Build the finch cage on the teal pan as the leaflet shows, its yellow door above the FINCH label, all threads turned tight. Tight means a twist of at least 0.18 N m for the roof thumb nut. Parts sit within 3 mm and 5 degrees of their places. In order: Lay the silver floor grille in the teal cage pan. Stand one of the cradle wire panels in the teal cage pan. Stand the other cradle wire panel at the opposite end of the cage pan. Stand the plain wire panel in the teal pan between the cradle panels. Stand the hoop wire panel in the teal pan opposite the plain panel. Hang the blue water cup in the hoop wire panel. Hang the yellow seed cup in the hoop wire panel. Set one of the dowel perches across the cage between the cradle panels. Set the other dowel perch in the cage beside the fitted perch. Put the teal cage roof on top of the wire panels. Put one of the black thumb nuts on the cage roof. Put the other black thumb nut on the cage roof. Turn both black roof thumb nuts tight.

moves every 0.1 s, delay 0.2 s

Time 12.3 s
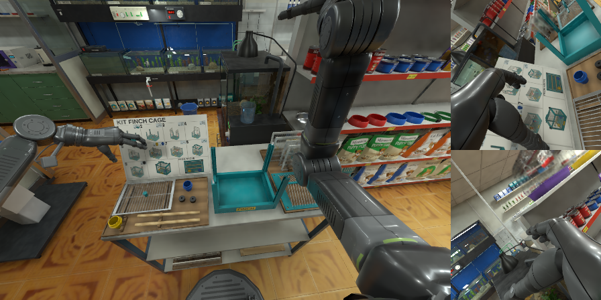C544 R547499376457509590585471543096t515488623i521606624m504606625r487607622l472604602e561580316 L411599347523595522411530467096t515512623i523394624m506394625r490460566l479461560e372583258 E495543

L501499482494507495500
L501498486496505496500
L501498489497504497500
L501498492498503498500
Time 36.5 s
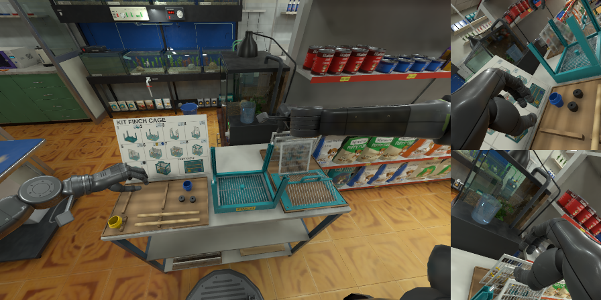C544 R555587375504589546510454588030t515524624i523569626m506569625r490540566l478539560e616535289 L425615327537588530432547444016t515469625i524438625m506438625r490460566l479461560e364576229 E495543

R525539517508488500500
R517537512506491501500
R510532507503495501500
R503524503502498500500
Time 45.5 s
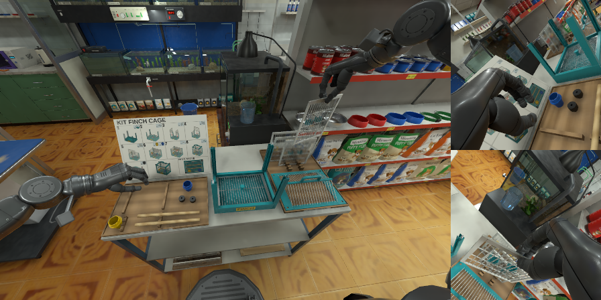C544 R580553365499600503459497591000t515541624i524552626m507554625r490543556l478542551e623531276 L425615327537588530432547444016t515469625i524438625m506438625r490460566l479461560e363576229 E495543

R485499489501481500500
R486499489500481501500
R485499489500481501500e498500503
R485499489500481501500e498499502
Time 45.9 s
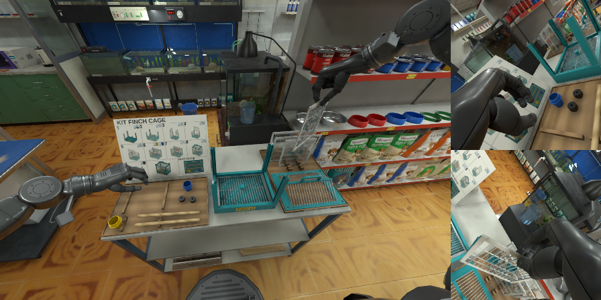C544 R573553361498600503435496576000t515541624i524552626m507554625r490543556l478542551e623533277 L425615327537588530432547444016t515469625i524438625m506438625r490460566l479461560e363576229 E495543

R485499489501481500500
R486499489501481500500
R485499490500481501500
R485499490500481501500
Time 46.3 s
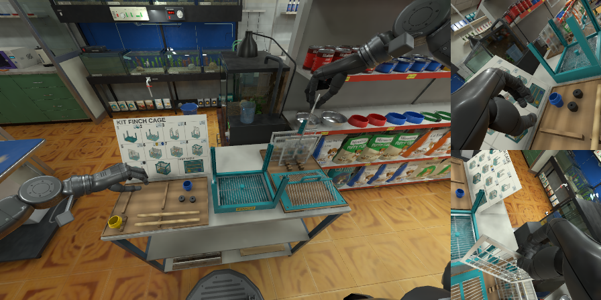C544 R567553356497600504417495555000t515541624i524552626m507554625r490543556l478542551e622533279 L425615327537588530432547444016t515469625i524438625m506438625r490460566l479461560e363576229 E495543

R485499489501481501500
R486500489501481500500
R486499489500481500500
R485499489500481500500e492496509
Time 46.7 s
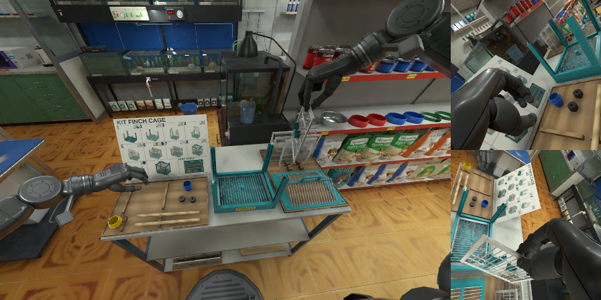C544 R560553352495600504405494529000t515541624i524552626m507554625r490543556l478542551e620533282 L425615327537588530432547444016t515469625i524438625m506438625r490460566l479461560e363576229 E495543

R487502490500483501500
R489505492500486501500t509542475m498480488
R493509495500490500500
R497512497500495500500
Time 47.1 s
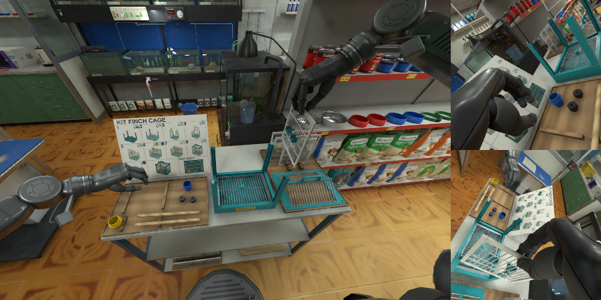C544 R554554348493600503400493503000t515541624i524552626m506554625r490543556l478542551e617533286 L425615327537588530432547444016t515469625i524438625m506438625r490460566l479461560e364576229 E495543

R500510498
hold
hold
hold
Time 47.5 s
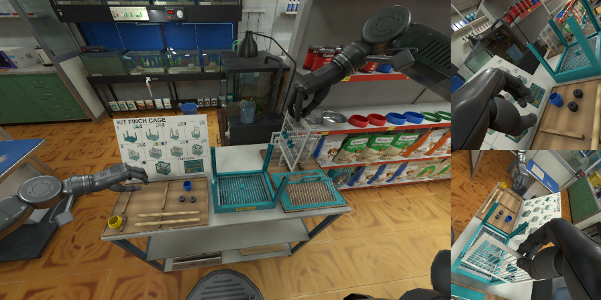C544 R554558347494600502400494500000t516541624i524552626m505553625r490543556l478542551e617535286 L425615327537588530432547444016t515469625i524438625m506438625r490460566l479461560e363576229 E495543

hold
hold
R500499500m499481489
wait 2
R495503499501497500500
R490508499501496501500
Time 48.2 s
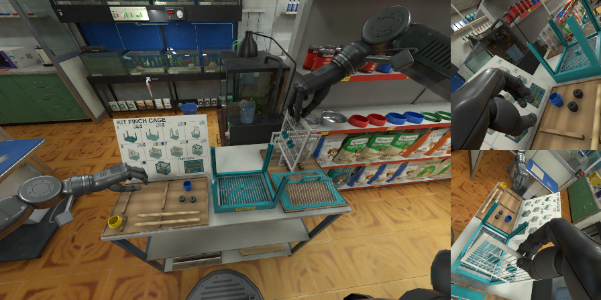C544 R554558347494600503400493501000t516541624i524553626m507554625r490543556l478542551e617535287 L425615327537588530432547444016t515469625i524438625m506438625r490460566l479461560e363576229 E495543

R490509499501497501500
R494508499
R498507499
R500507499
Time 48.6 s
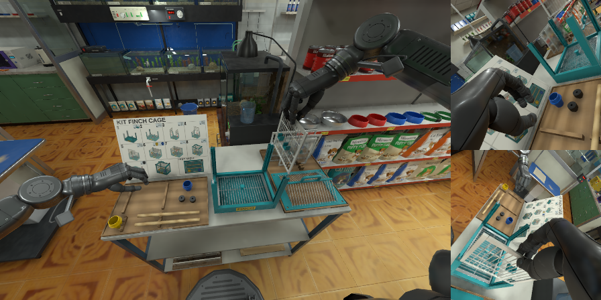C544 R550561347493600504400493496000t516541624i524553626m507554625r490543556l478542551e617536288 L425615327537588530432547444016t515469625i524438625m506438625r490460566l479461560e364576229 E495543

hold
R500501499
hold
hold
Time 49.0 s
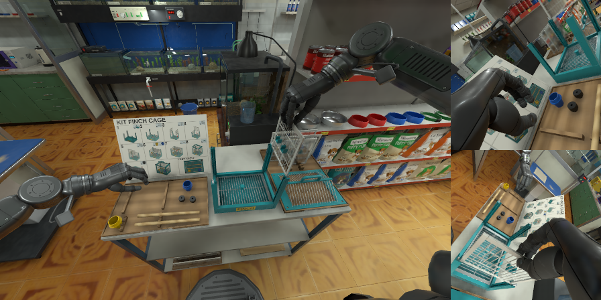C544 R550563347493600504400493497000t516541624i524553626m507554625r490543556l478542551e617537288 L425615327537588530432547444016t515469625i524438625m506438625r490460566l479461560e363576229 E495543

R501508500
R501518500e503504498
R501529499e505507496
R501534499
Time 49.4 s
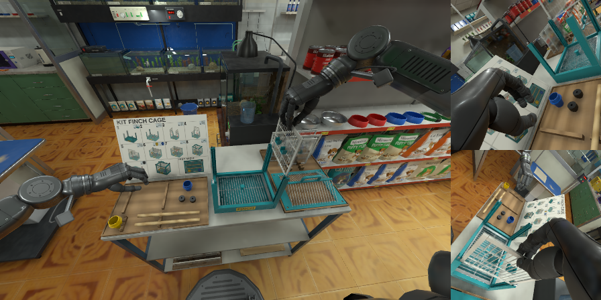C544 R550567348493600503400493497000t516541624i524553626m507554625r490543556l478542551e618538287 L425615327537588530432547444016t515469625i524438625m506438625r490460566l479461560e364576229 E495543

R501537499
R500536499
R501536499
R501536500
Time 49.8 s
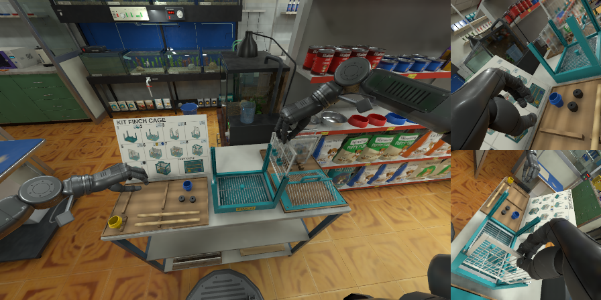C544 R550583347493600503400493497000t516541624i524553626m507554625r490543556l478542551e620543286 L425615327537588530432547444016t515469625i524438625m506438625r490460566l479461560e363576229 E495543

R500534500e501508500
R500532499
R500523499
R500517499
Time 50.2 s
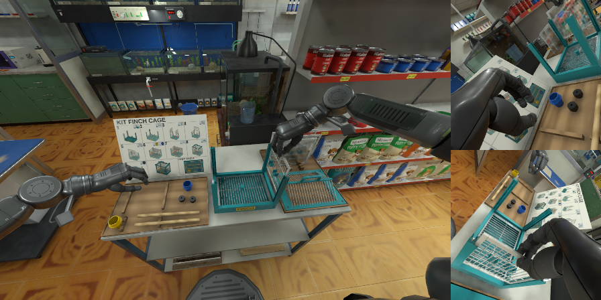C544 R550599347493600503400493497000t516541624i524553626m507554625r490543556l478542551e620548286 L425615327537588530432547444016t515469625i524438625m506438625r490460566l479461560e363576229 E495543

R501512500t508541475i493475487
R501509500
R500505500
R500501499t506533483i495481491m498485492
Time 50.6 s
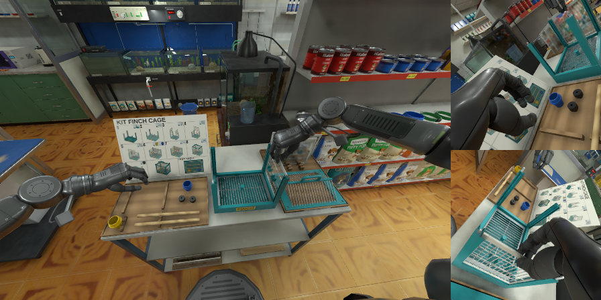C544 R550604347493600504400493497000t516541624i524553626m507554625r490543556l478542551e620550287 L425615327537588530432547444016t515469625i524438625m506438625r490460566l479461560e363576229 E495543

Rt502512496i499493498m499495498
R500499499500501500500t500499500i500501500m499500500
Rt499499500i499501500m498501500
Rt500499500i500503500m500502500
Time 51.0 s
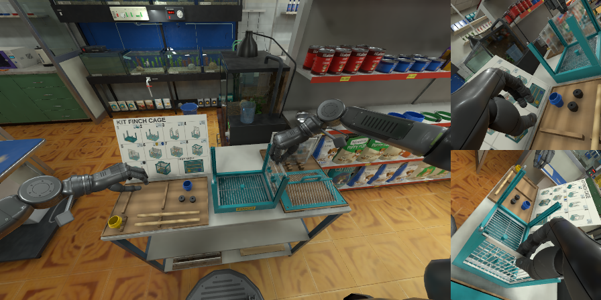C544 R550604347493600504400493497001t516538625i524554626m507555626r490543556l478542551e620550287 L425615327537588530432547444016t515469625i524438625m506438625r490460566l479461560e363576229 E495543

Rt500499499i500502499m500502499
Rt500495499i499506499m500506499r500499501l500499501
Rt500493499i499507499m499507499r500500503l500498504
Rt500495500m500505500r500499504l500499503
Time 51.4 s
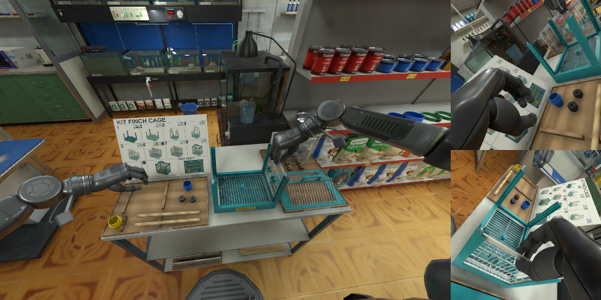C544 R550605347493600504400493497008t516535624i524558625m507559625r490542557l478541552e620550287 L425615327537588530432547444016t515469625i524438625m506438625r490460566l479461560e363576229 E495543

Ri500502500m500501500r500497504l501498503
R501498500r500498505l501499504
R501491500t500501500r500499505l501499504
R500482499m500500501r500500504l500501503
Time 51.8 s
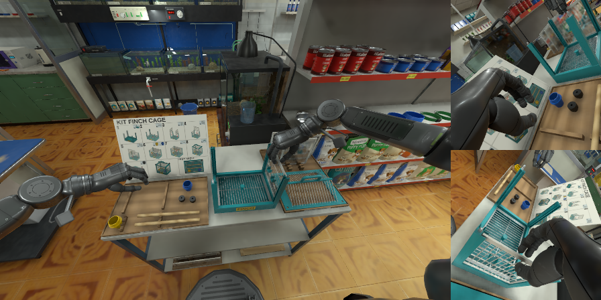C544 R550604347493600504400493498015t515531624i523562625m507562625r490540561l478539556e620550287 L425615327537588530432547444016t515469625i524438625m506438625r490460566l479461560e363576229 E495543

R500473499l501500502
R500469499
R501473500r500500501e499490500
R500480500e498490501
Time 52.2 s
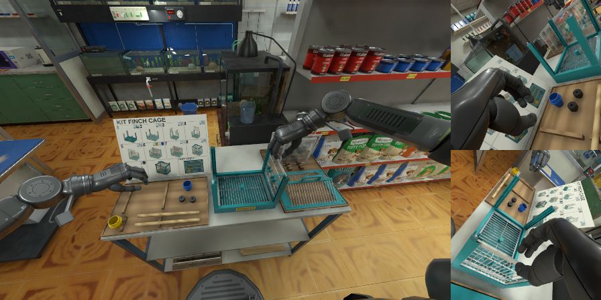C544 R550595347493600504400493498014t515532624i523561625m507562626r490540565l479539559e620548286 L425615327537588530432547444016t515469625i524438625m506438625r490460566l479461560e363576229 E495543

R500490500
R500497499
hold
hold
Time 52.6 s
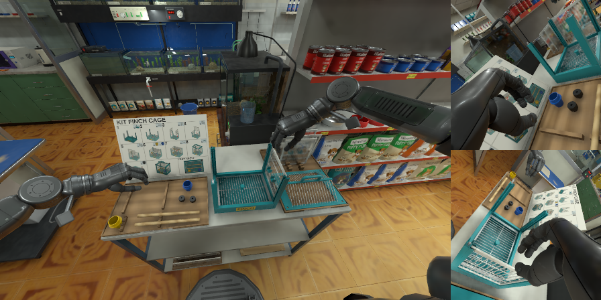C544 R550590347493600504400493498014t515532624i523561625m507562626r490540566l479539560e620545286 L425615327537588530432547444016t515469625i524438625m506438625r490460566l479461560e363576229 E495543

hold
Rt499495502i501506502m500502501r500500501
Rt499482503i500521503m500514502r500498512l500499504
Rt499467501i499532501m499524502r498512541l500501525
Rt500463498i498536497m498536500r497541553l497524546
Rt501472496i497525496m497527499r497565540l492558540
